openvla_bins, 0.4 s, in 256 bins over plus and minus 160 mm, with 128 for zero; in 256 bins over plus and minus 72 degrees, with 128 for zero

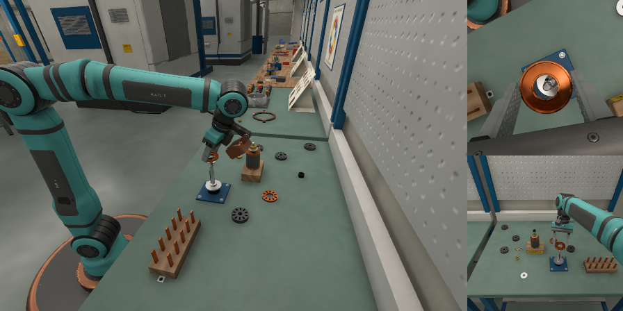R -81 -6 733, -35 69 64, 43 -48 76, 57. Camera 555, -3 -85 -52

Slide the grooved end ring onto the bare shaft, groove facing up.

128 138 134 128 128 128 117
